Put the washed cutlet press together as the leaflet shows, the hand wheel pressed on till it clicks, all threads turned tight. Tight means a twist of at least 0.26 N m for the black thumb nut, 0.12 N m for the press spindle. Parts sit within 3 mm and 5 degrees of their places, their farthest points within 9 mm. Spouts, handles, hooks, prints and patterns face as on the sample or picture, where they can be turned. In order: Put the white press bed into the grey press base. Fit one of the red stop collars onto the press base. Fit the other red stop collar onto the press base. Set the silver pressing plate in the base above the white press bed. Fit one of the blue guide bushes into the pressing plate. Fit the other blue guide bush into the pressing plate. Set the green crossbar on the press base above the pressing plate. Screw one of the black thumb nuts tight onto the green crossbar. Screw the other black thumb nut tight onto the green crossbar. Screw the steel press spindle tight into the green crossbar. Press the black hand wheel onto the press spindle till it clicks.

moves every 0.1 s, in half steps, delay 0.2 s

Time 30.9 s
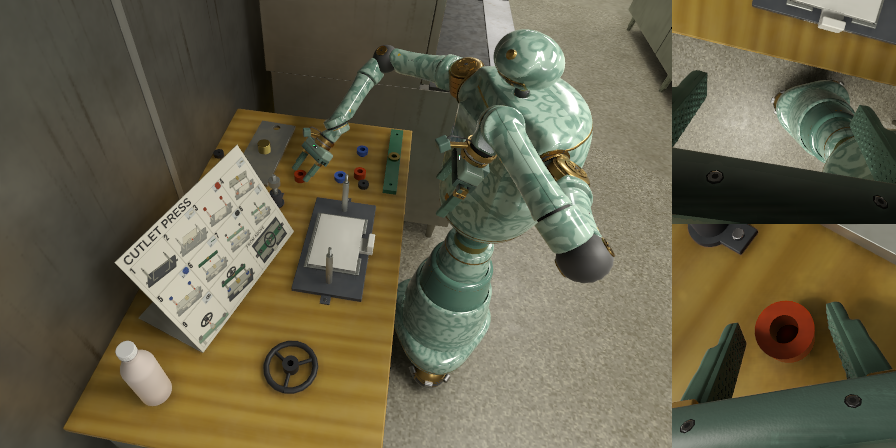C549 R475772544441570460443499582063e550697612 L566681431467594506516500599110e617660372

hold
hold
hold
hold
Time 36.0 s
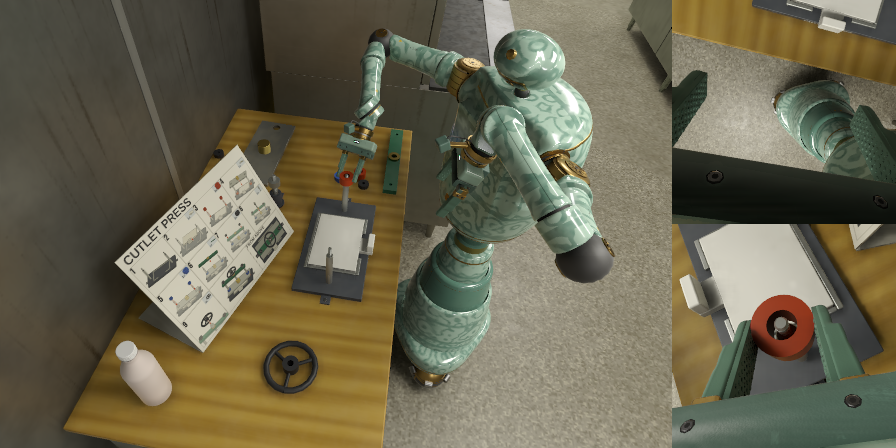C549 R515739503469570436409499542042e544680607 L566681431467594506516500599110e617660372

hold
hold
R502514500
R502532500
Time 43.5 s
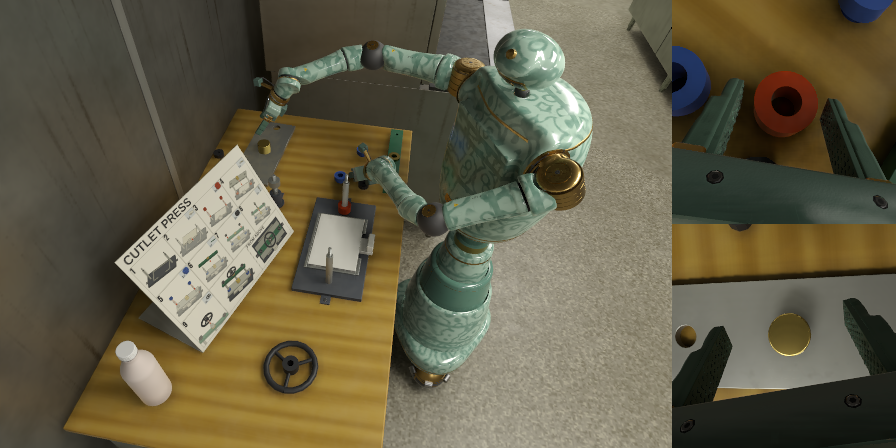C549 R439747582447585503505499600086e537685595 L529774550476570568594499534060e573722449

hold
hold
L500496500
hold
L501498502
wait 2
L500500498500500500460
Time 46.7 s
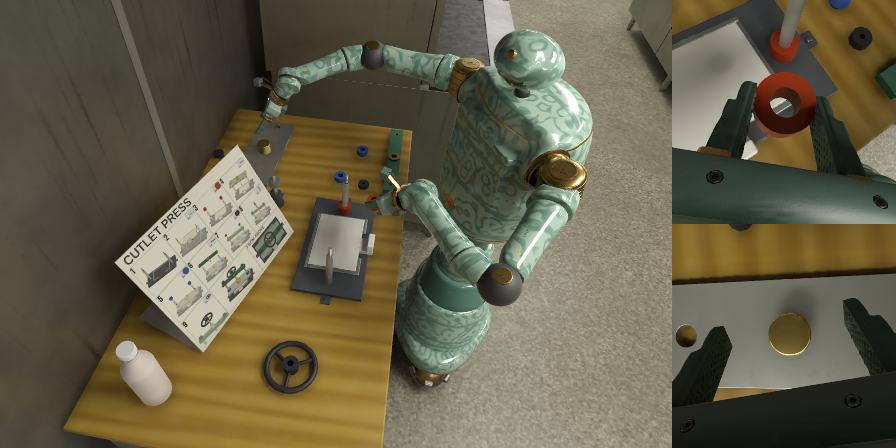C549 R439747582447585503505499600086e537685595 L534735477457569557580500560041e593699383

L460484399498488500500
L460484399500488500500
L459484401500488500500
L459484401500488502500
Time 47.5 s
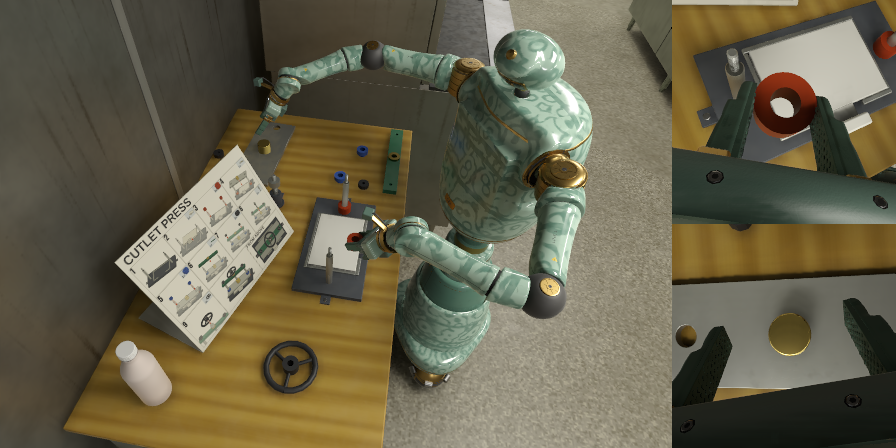C549 R439747582447585503505499600086e537685595 L518727434447569549568500573041e610693372

L489494477498496500500
L498498493
hold
hold
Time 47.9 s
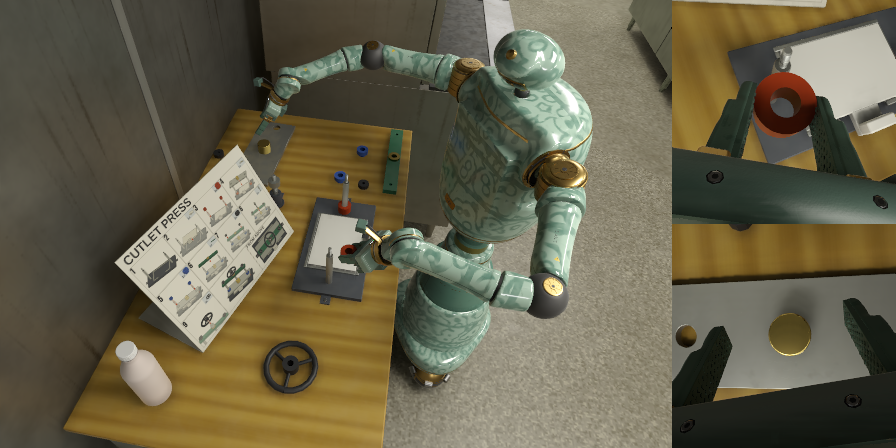C549 R439747582447585503505499600086e537685595 L514726423446570547565500576041e611692371

hold
L487500511
L473502524
L462502534
L458502537
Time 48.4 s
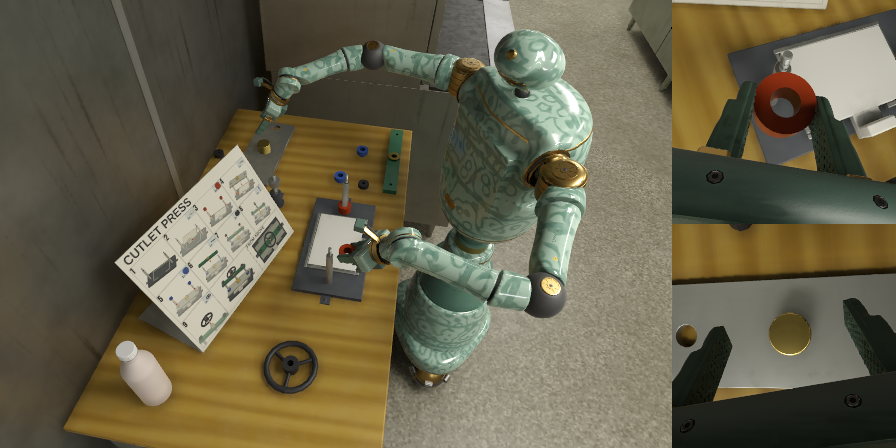C549 R439747581447585503505499600086e537685595 L512726424446570547565499576041e610692372

L460502535
L468504529
L483514516
L497526505
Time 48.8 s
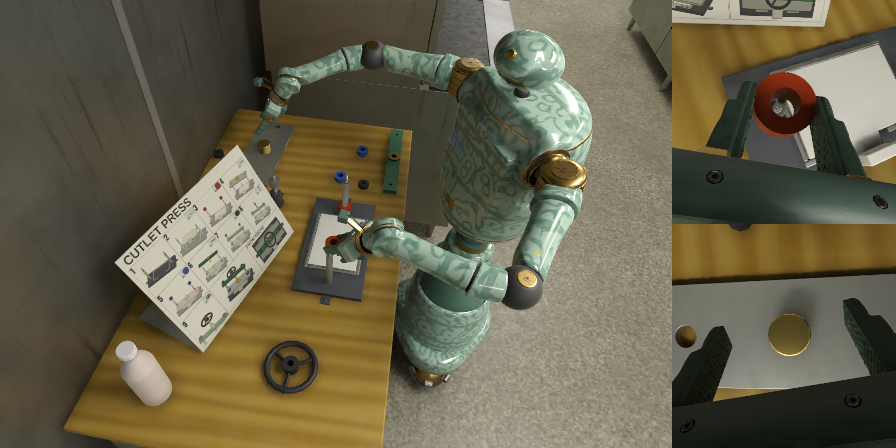C549 R439747582447585503505499600086e537685595 L503727431446570547565499576041e600693377

L502534500
L500534500
L500530500
L500522500
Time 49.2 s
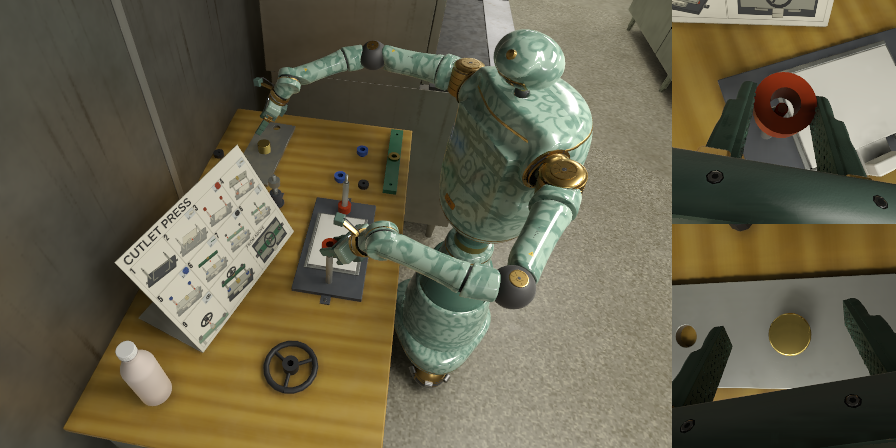C549 R439747581447585503505499600086e537685595 L502733433446570547565499576041e598695379

L502516500
L502512499
hold
hold
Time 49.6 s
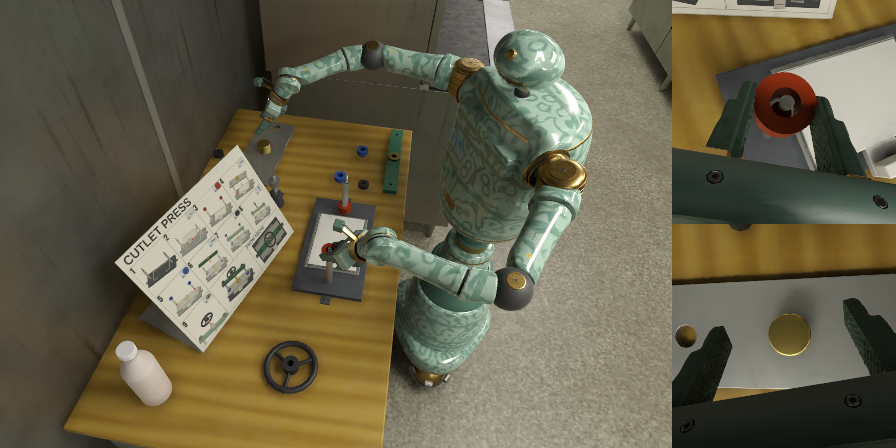C549 R439747582447585503505499600086e537685595 L502738433446570547565499576041e598698379

hold
L502514500
L502530500
L500548500e501518504
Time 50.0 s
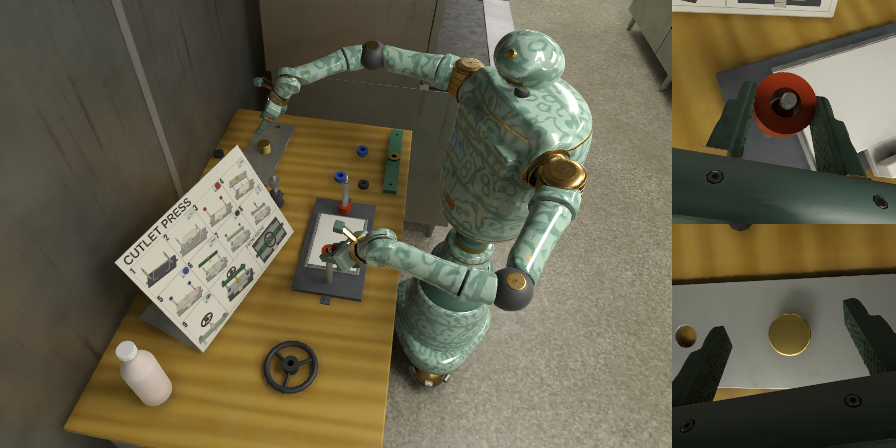C549 R439747582447585503505499600086e537685595 L502738432446570547565500576041e598698379

L500560500e500522506
L500568500
L500566500
L500566500
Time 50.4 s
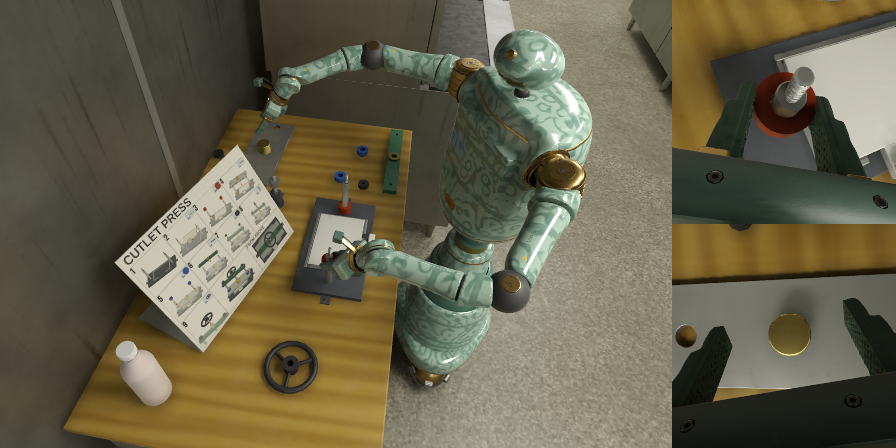C549 R439747582447585503505499600086e537685595 L501748432446570547565499576041e598702380

L500562500
L500550500
L500536500
L500526500
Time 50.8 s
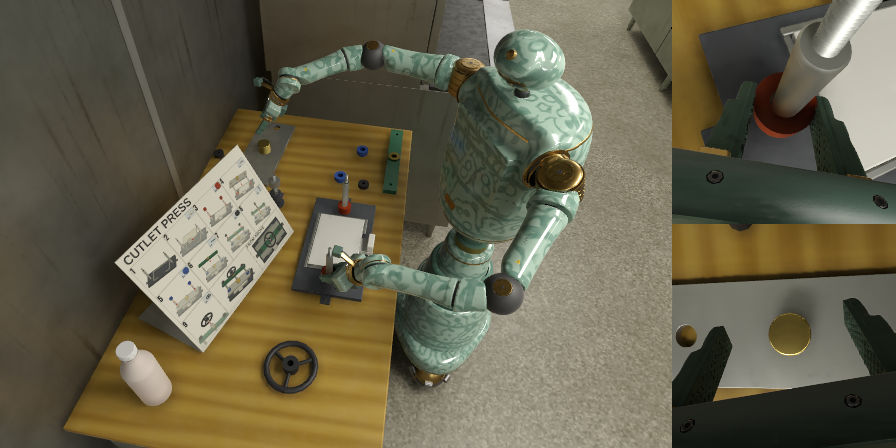C549 R439747582447585503505499600086e537685595 L501762432446570547565499576041e598709383

L500520500
L500510500
hold
hold
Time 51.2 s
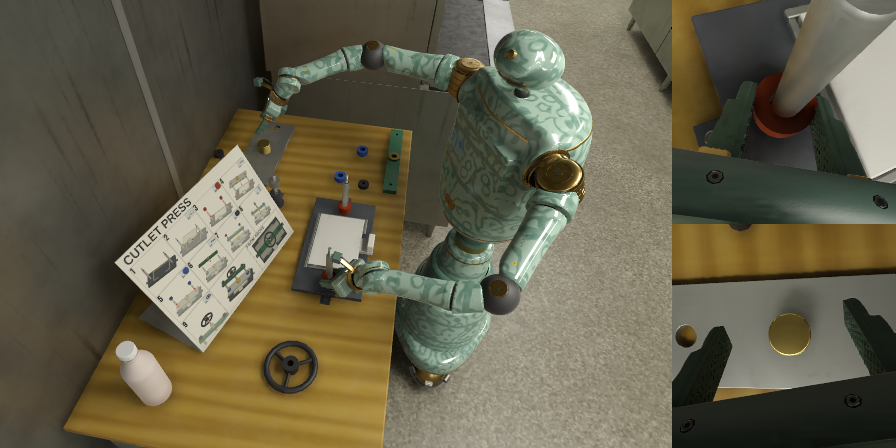C549 R439747582447585503505499600086e537685595 L501769432445570547565499576041e598713385

R500516498500500500495 L500498500500500500517
R503538497500500500482
R503562497
R503578497
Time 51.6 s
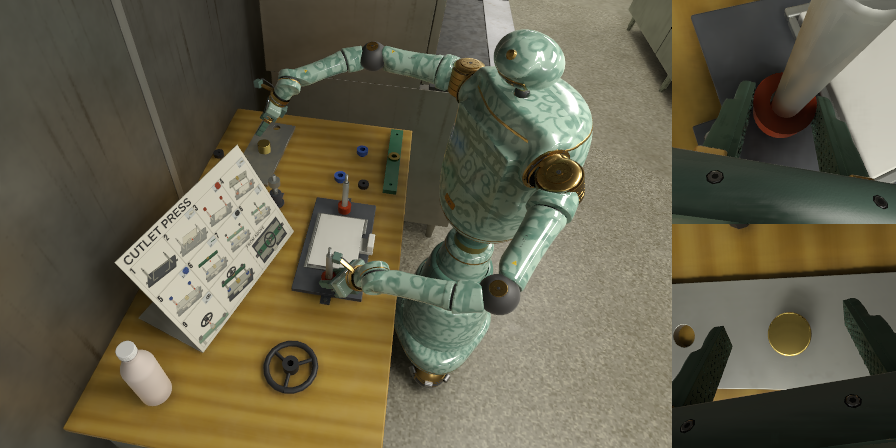C549 R439749581447585503505499600071e537685595 L501769432445570547565499576057e598713385

R502580499
R502568499 L502498499
R502550500 L507488496
R502534500502500500497 L513476489
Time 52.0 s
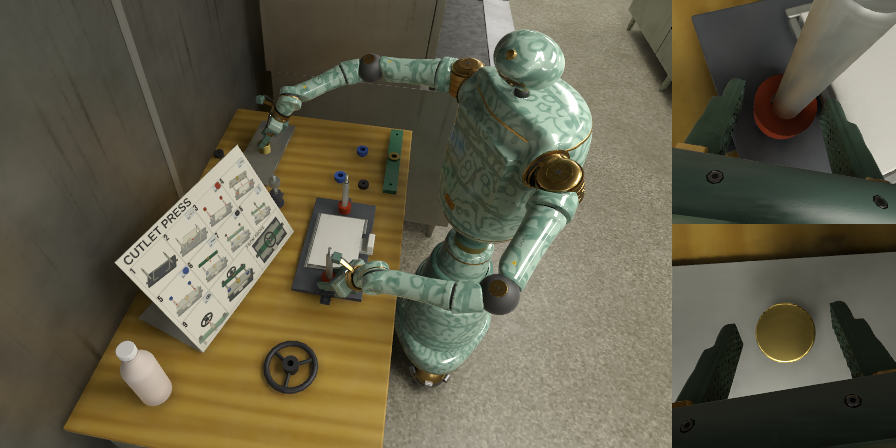C549 R439763581448585503505499600068e536694591 L501769432445570547565499576058e598713385

R500516500 L521462481
R500504500 L529450476
L531446475
L531446477
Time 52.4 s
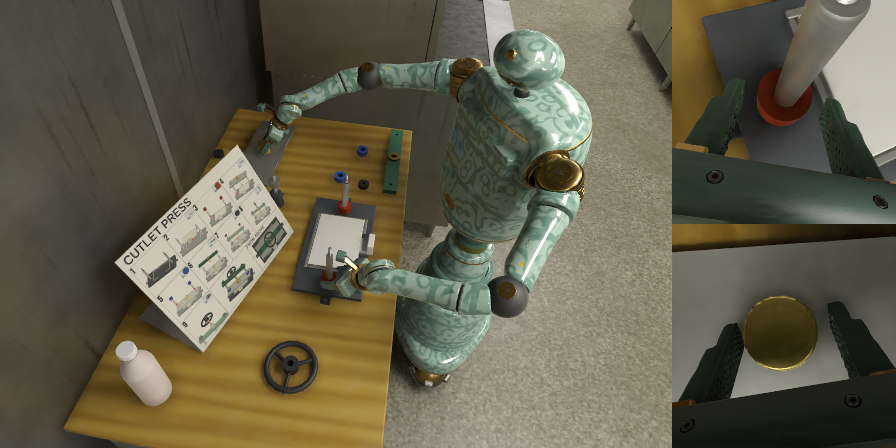C549 R439772581448585504505499600065e535699588 L504763429445570547565500576058e600710382

L525456482
L518468486
L508484492
hold
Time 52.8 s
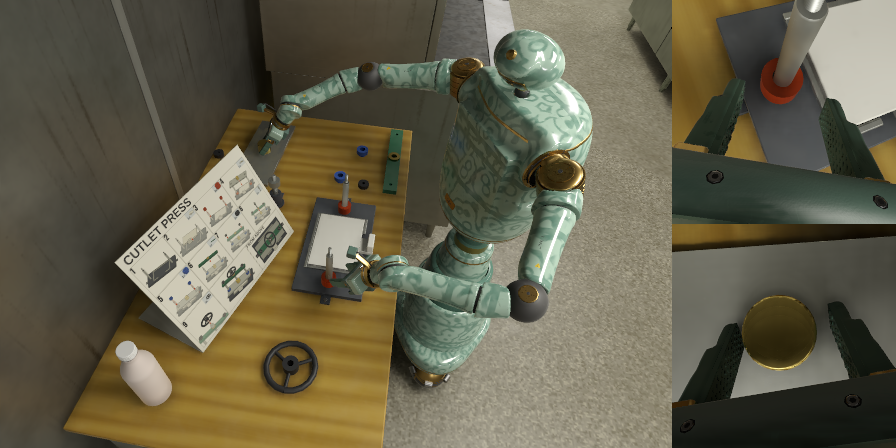C549 R439772581447585504505499600065e535699588 L510754425445570546565500576058e607704376

hold
hold
R502498500500500500460 L502492486499494496500
R502498500500500500460 L503484466494484490500
R501500502500500500460 L503474441490474481500
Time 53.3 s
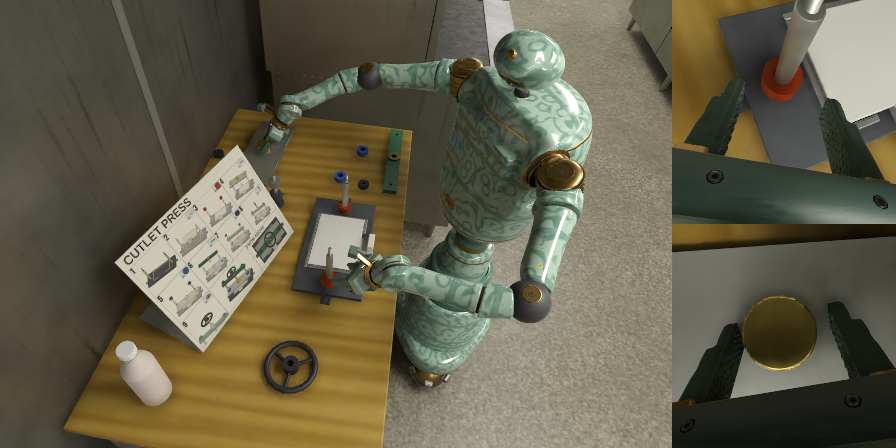C549 R439772581448585504505499600065e535699588 L511752424445570547565500576058e608703375

R502500500500500500490 L503466422490468475500
R502500500500500500490 L505460408487462472500
R500496500500500500490 L506458403485460469500
R500480500 L505458406485460471500
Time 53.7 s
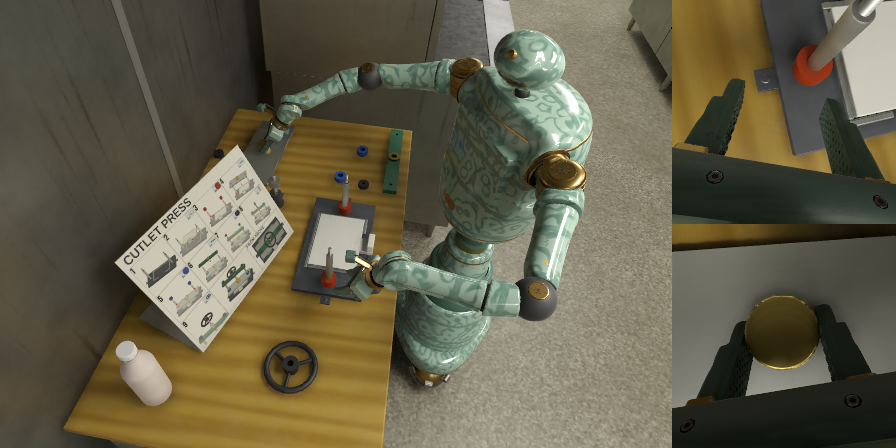C549 R439772580448585504505499600047e535699588 L511748415447577536554497584058e609697373

R500460500 L505462415487464472500
R500426500 L507468432489472479500
R502398499 L508476453491480485500
R502382499 L508488475496490493500
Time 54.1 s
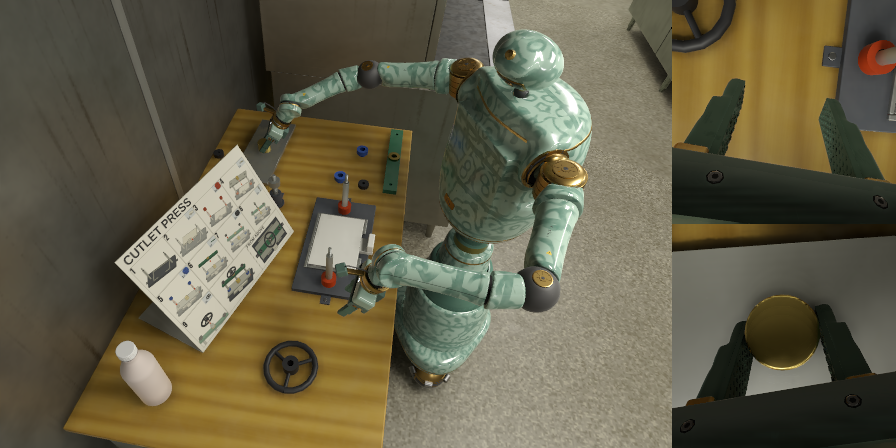C549 R439771581448586504505499600047e535697589 L512740396458589515527497596058e606688373

R500380498 L504494493499496498500
R500380498
R501380496497498503500
R503378495
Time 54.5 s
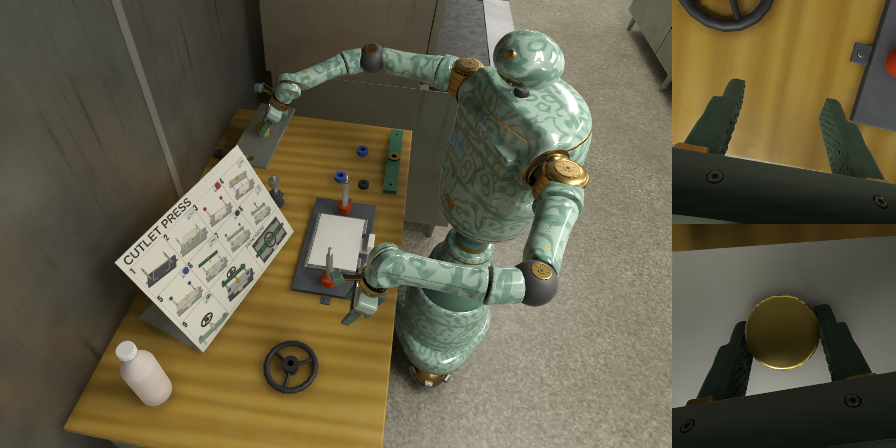C549 R439749581449586504505498600047e537685595 L513736387465594506514499599058e604684374

R507380489e509444504 Le500498500
R517384475e513440507
R531392458500498502500
R546412442
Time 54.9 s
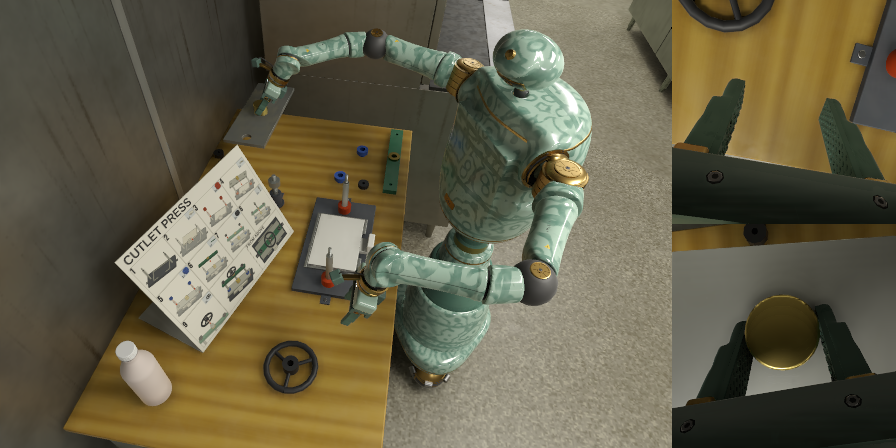C549 R440726580448586503505499600047e539674598 L513736387466594506514499599058e604684374

R558434428
R564456417
R568474412
R570486411500496502500
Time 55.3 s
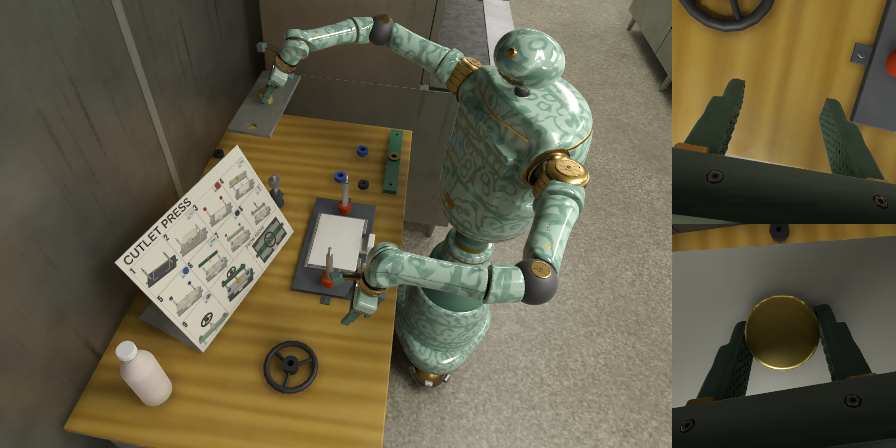C549 R449709569448585504505499600047e542665600 L513736387466594506514499599058e604684374

R573488409
R572488411e500476485
R573488409
R572488411
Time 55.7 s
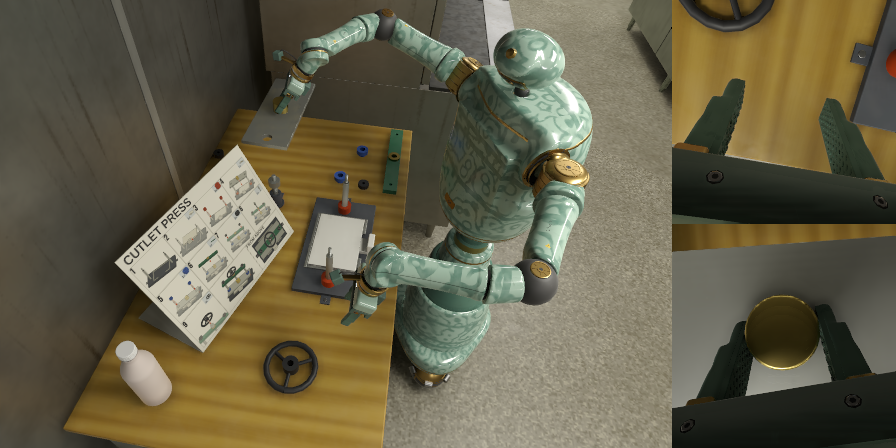C549 R461708554448585503504499600047e543661601 L513736387466594506514499599058e604684374

R572488411
R572488411
R572490413
R572490411500496502500
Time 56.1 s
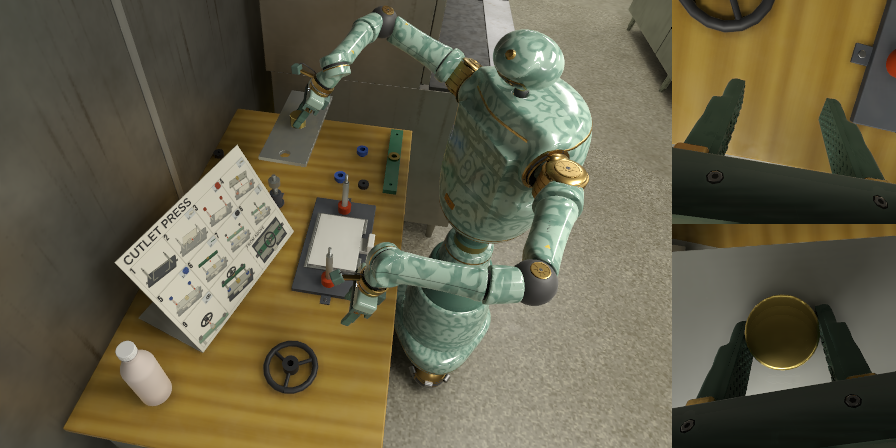C549 R477707533447585503504499600047e542657595 L513736387466594506514499599058e604684374

R570492411
R572490411500496500500e487474429
R572492413e490476427
R571490415e493478424
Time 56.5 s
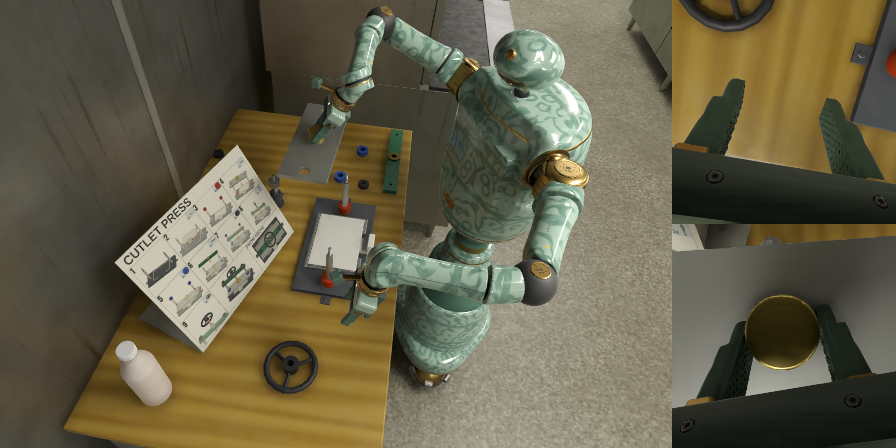C549 R492707515447585503504499600047e538653584 L513736387466594506514499599058e604684374

R571492415e496480418
R571492415e500482418
R571492417e503488414
R571494415e508490411
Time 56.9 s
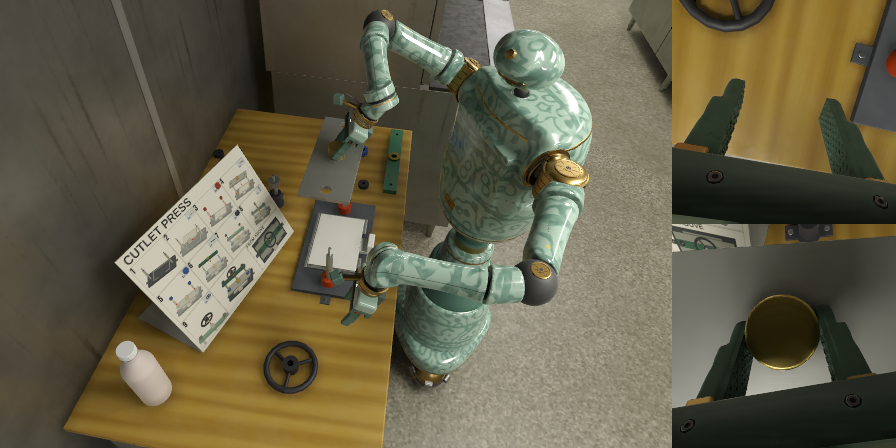C549 R506707497447585503503499600047e536648567 L513736387466594506514499599058e604684374

R569498414e513494408
R569510416500496500500e515502409
R565524424e516512413
R555546438e511526424
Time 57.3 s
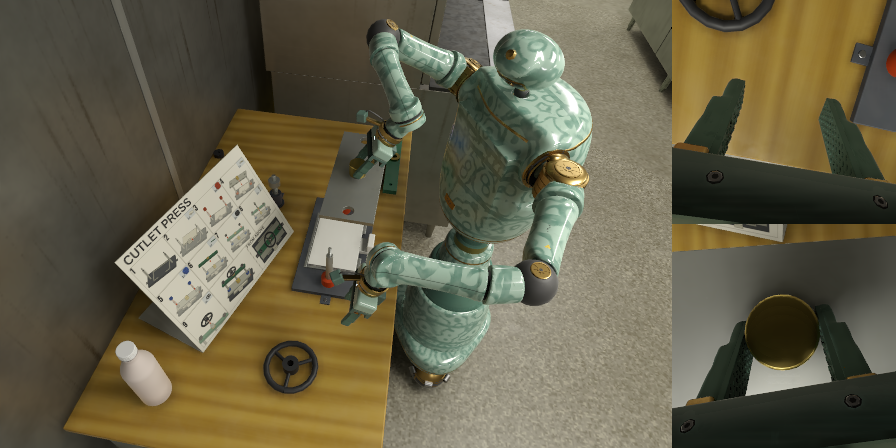C549 R519707481447585503503499600047e538647547 L513736387466594506514499599058e604684374

R538562456e505538441
R520558476e499536463
R508544494e496526484
R501520502e497512495
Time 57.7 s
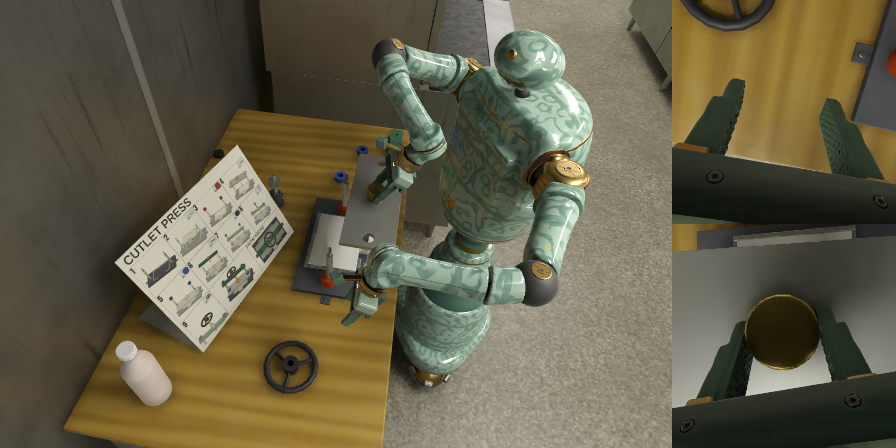C549 R532718464447585502502499600047e540652531 L513736387466594506514499599058e604684374

hold
hold
hold
R504494501500500502500
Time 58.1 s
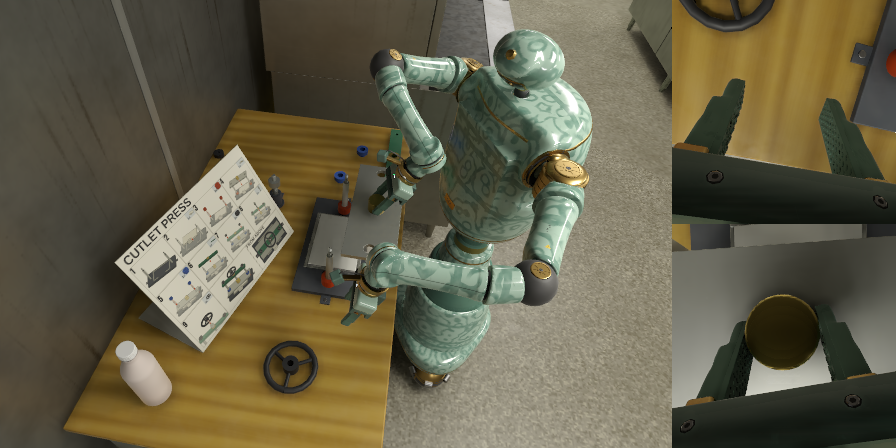C549 R533724463447585501501499600047e540656528 L513736387466594506514499599058e604684374

hold
R503492503 L503498503
hold
hold
hold
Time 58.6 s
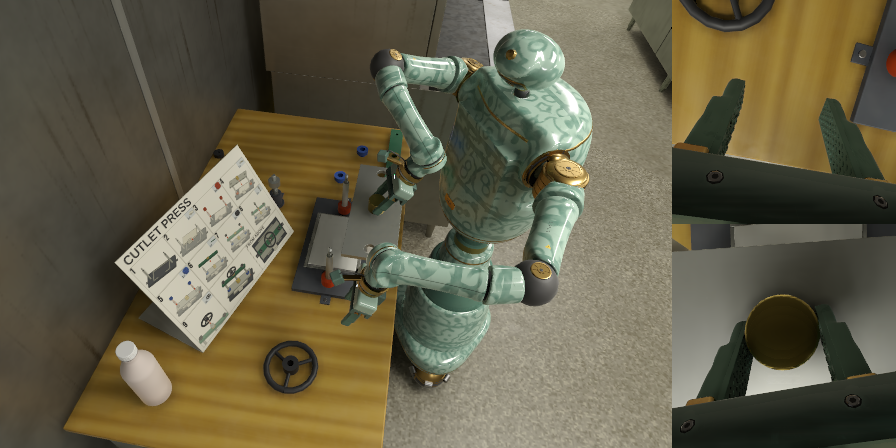C549 R533725463447585501501499600047e540656528 L513736387466594506514499599058e604684374

R487494503
R467496506
R443498512
R430498515
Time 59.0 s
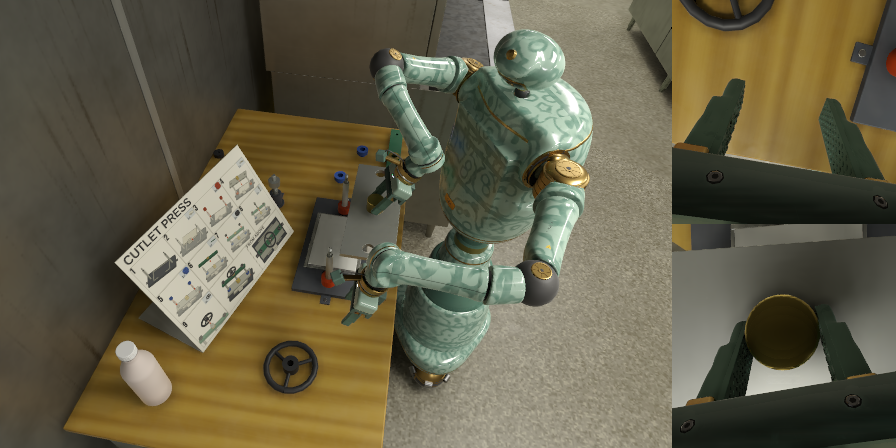C549 R531724464447585501501499600047e539656529 L513736387465594506514499599058e604684374

R421496517500500502500
R424496516
R439496511
R461498509
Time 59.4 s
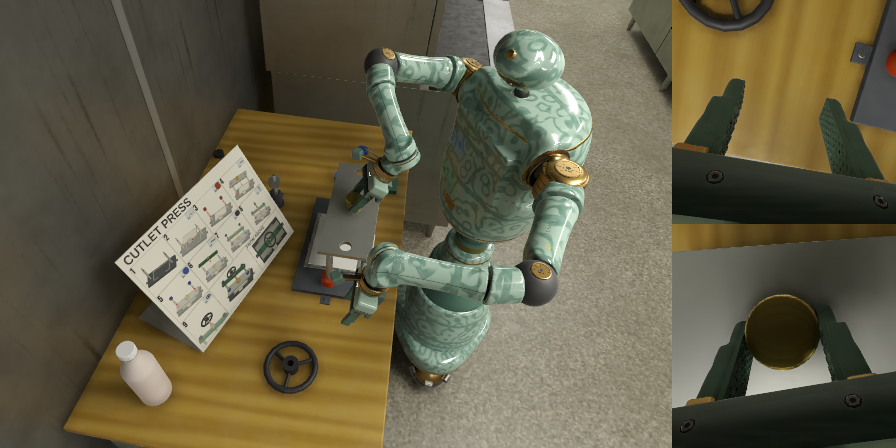C549 R515726467447585501500499600047e536659535 L513736387466594506514499599058e604684374

R483504504
R498514501
R504524501
R504526501
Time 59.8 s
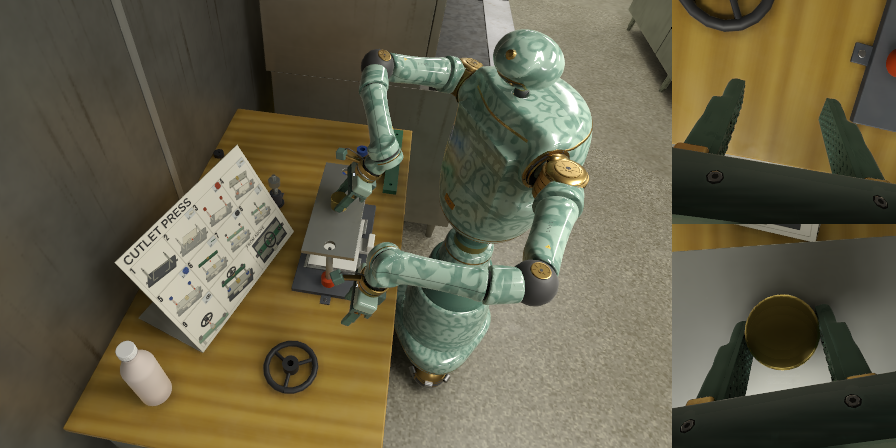C549 R507727468446584501501499600047e534661537 L513736387466594506514499599058e604684374

R504522501
R504518501
R504512501
R504508501
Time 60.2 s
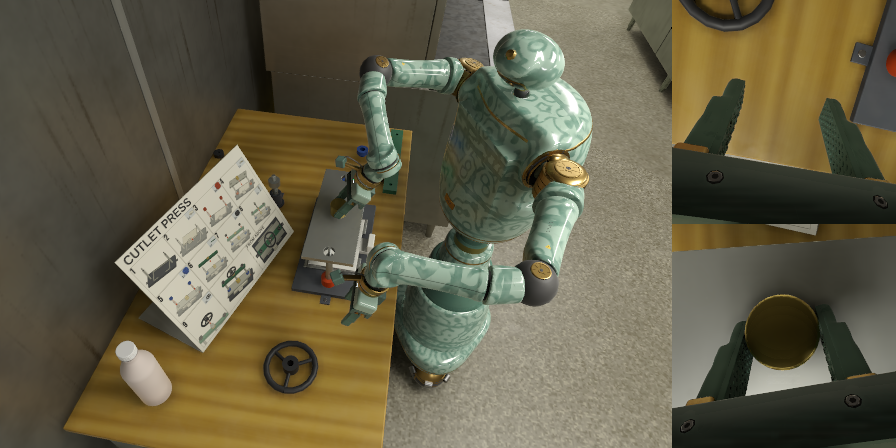C549 R507735468446584501501499600047e534665537 L513736387466594506514499599058e604684374

R504502501
hold
hold
hold
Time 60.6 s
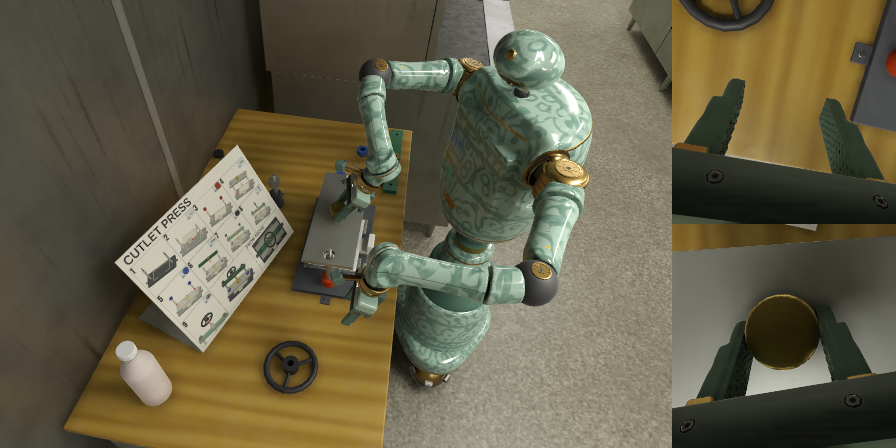C549 R507737468446584501501499600047e533668536 L513736387466594506514499599058e604684374

hold
hold
R506492501
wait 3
R504506501
R504524501
R504544501
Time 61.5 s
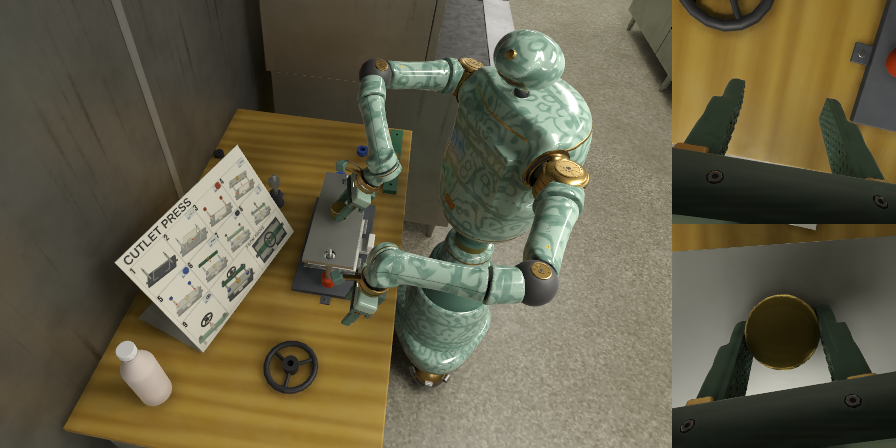C549 R507737468446584501500499600047e533668536 L513736387466594506514499599058e604684374

R504556501
R504562501
R504558501
R504546501
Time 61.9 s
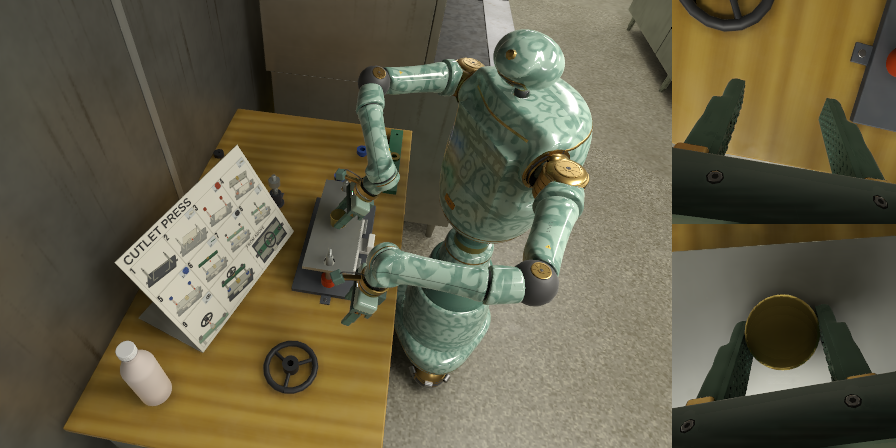C549 R507747468446584501501499600047e533674535 L513736387466594506514499599058e604684374

R506534501
R504520501
R504512501
R504502501
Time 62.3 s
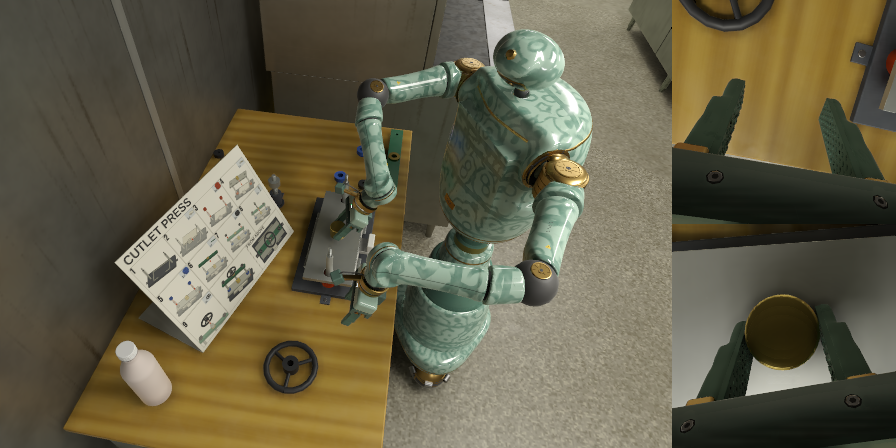C549 R507759468446584501500499600047e533682533 L513736387466594506514499599058e604684374

hold
hold
hold
R501494502
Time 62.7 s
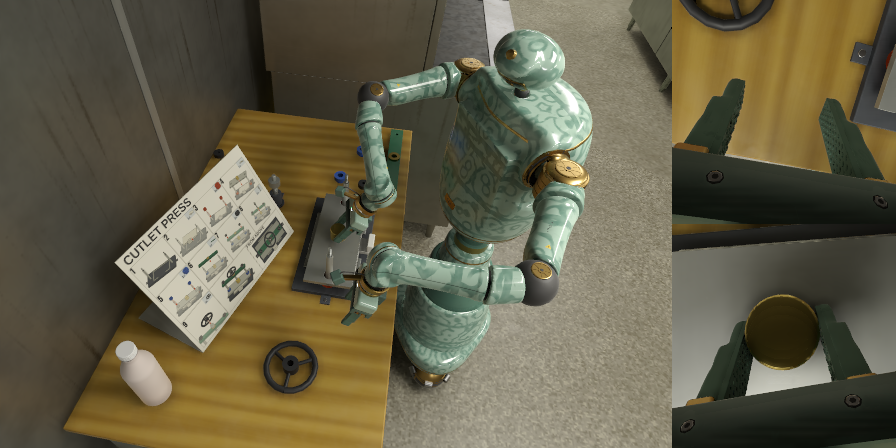C549 R507761468446584501500499600047e533683533 L513736387466594506514499599058e604684374

R501492502
R502490500
R502490500500500502500
R502494499
R504496501
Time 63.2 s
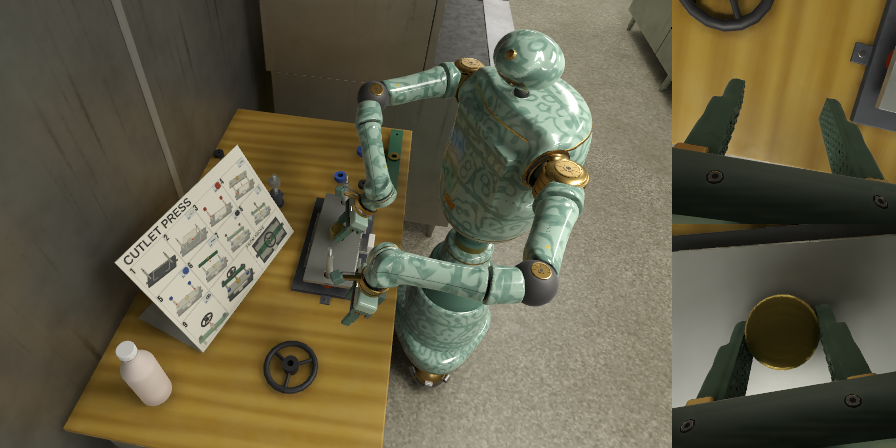C549 R507761468446584501500499600047e533683533 L513736387466594506514499599058e604684374

R504496501
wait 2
R502494500
R502490500
hold
R502492500500500502500
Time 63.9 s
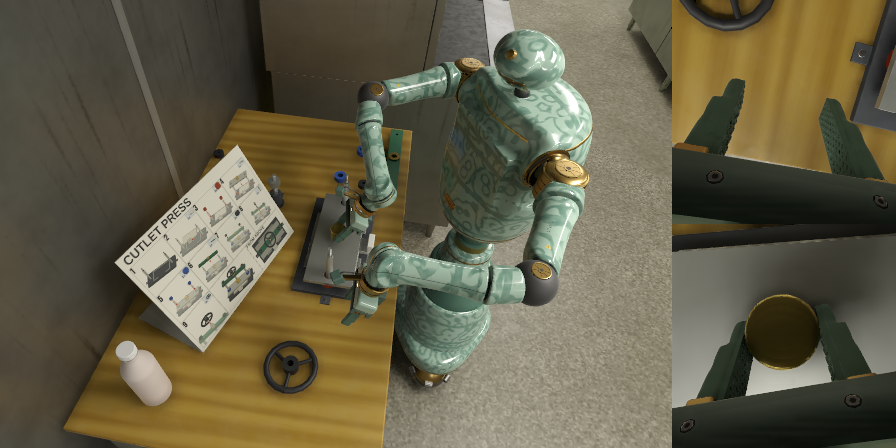C549 R507761468446584501500499600047e533683533 L513736387466594506514499599058e604684374

R502496500
R504498501
hold
hold
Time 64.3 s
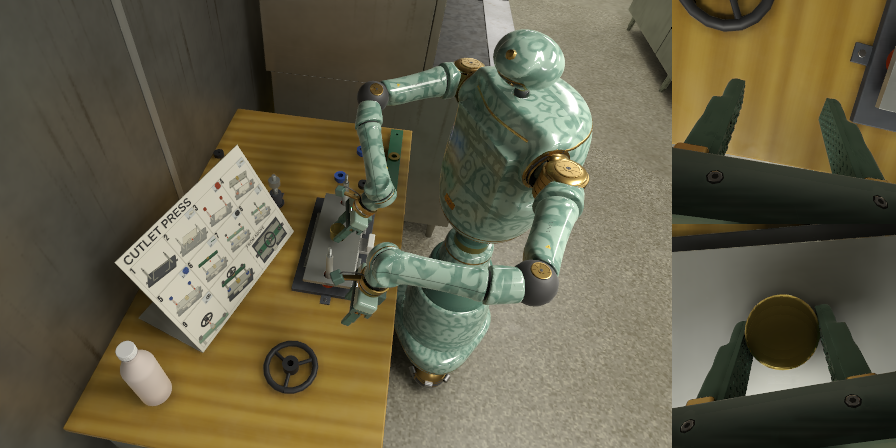C549 R507761468446584501500499600047e533683533 L513736387466594506514499599058e604684374

R500502500500500500516
hold
R502502500
hold
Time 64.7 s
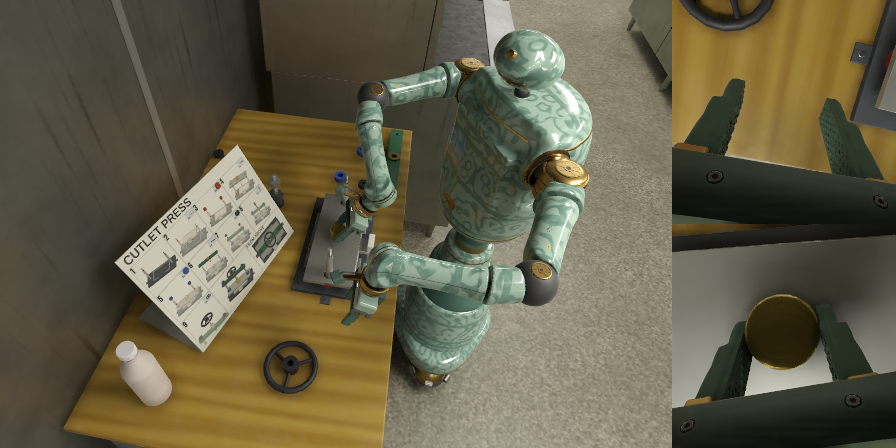C549 R507761468446584501500499600062e533684533 L513736387466594506514499599058e604684374

R501490502
R501470502
R500446506
R498424516500498500500
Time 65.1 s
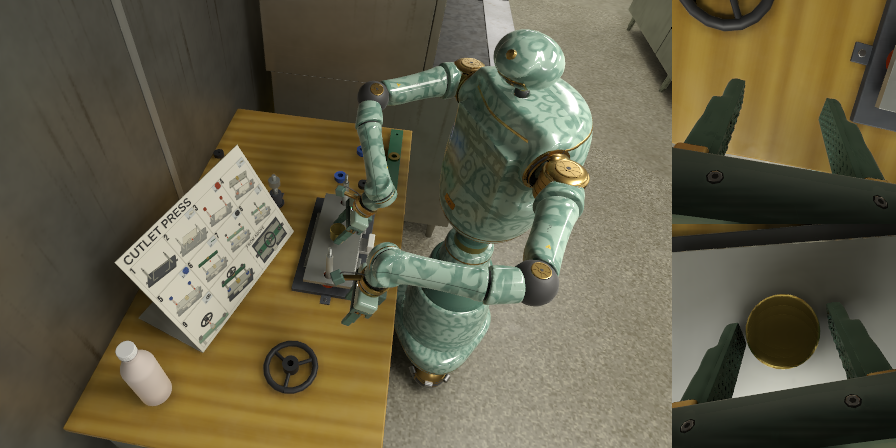C549 R507761468446584501500499600063e533683533 L513736387466594506514499599058e604684374

R493414535500496498503
R488414557499494498500e492432570 Le500500500
R482432578499492496503
R478454595501492496500
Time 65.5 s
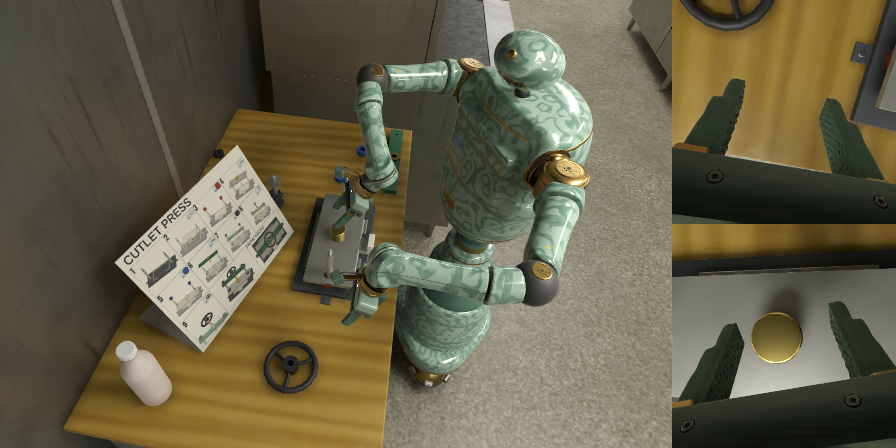C549 R506744473446584500498499600066e531673539 L513736387465594506514499599058e604684374

R477480606501492496503
R477502608501492496500
R474516609501492496500
R475526607501492496500
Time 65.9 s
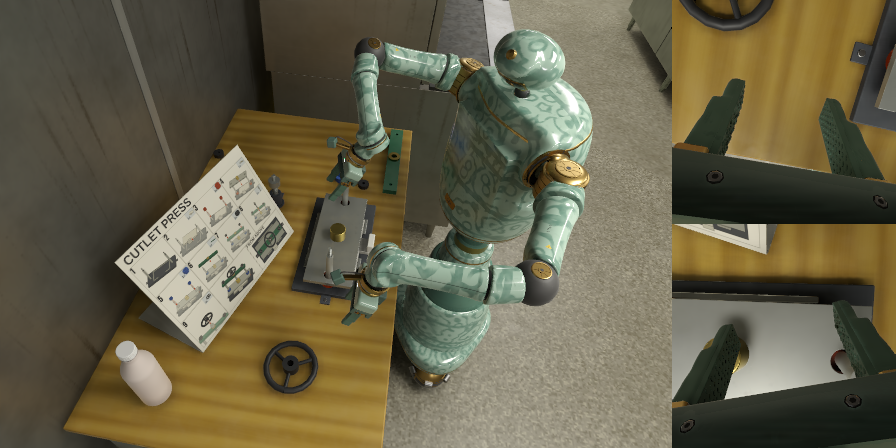C549 R501736493449586496492500600072e530664560 L513736387465594506514499599058e604684374

R478530604503492497505
R478532604503494497500e528516592
R477534606501494496503e535516589
R478532604500492498500
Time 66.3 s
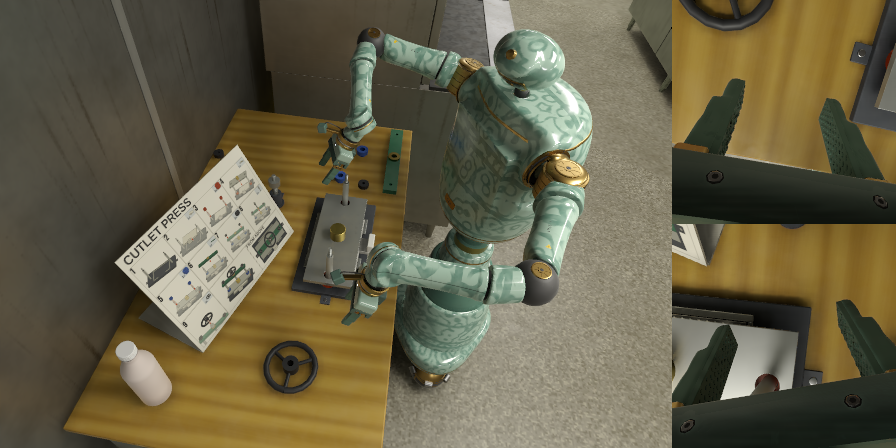C549 R496741513451587494486499599077e533668584 L513736387465594506514499599058e604684374

R478532602500492498500
R479530600500494498500
R483526584500496498503
R486520563500496498500
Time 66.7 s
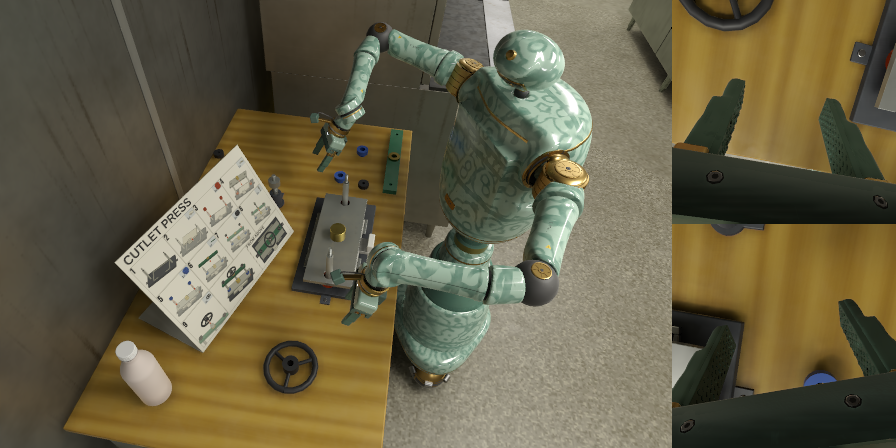C549 R491749538454588491480499598080e542673602 L513736387465594506514499599058e604684374

R493512537
R496504517
hold
hold
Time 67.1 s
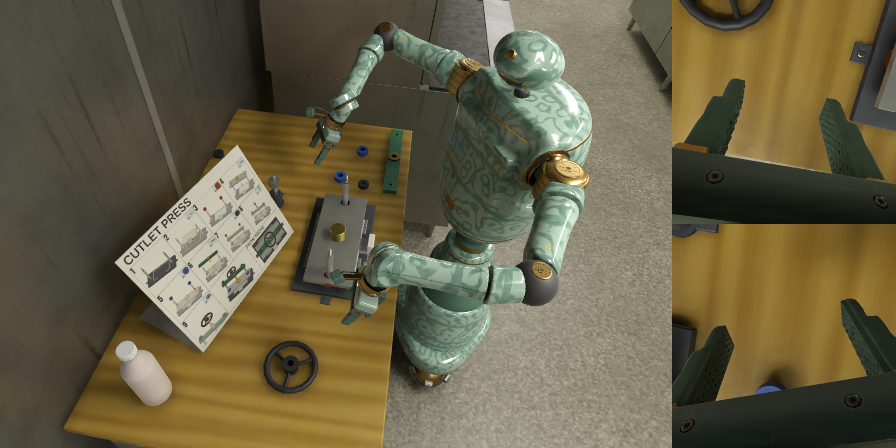C549 R488753549456589490478499597083e548676611 L513736387465594506514499599058e604684374

hold
hold
hold
R500500498
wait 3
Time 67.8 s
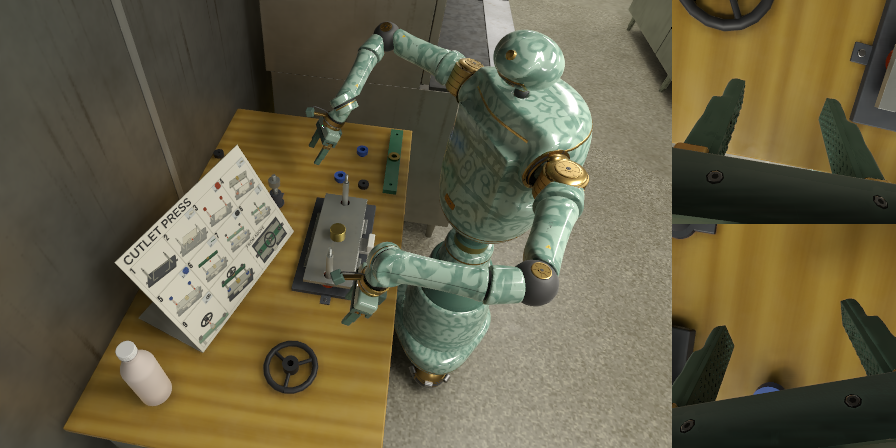C549 R488753549455589490478499597083e548676612 L513736387465594506514499599058e604684374

B499503498
B497510493
B493521486
B490530479
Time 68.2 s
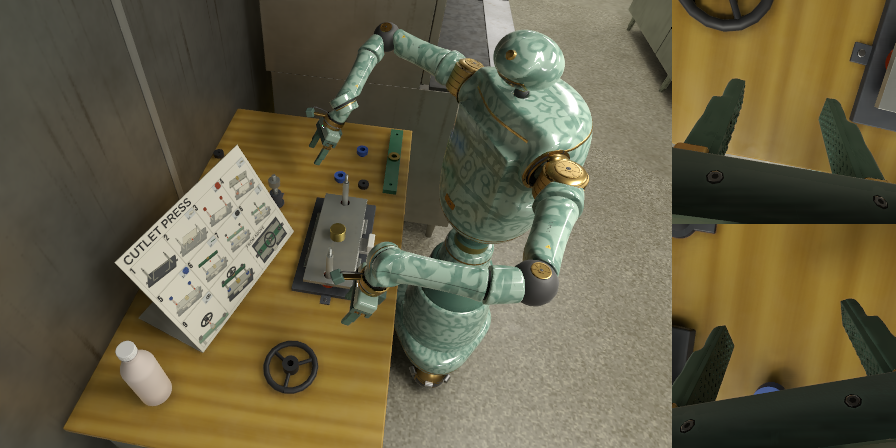C549 R488753549455589491478499598083e549676611 L513736387466594506515499599058e604684374

B488537474
B488540473
B488540473
B489535476
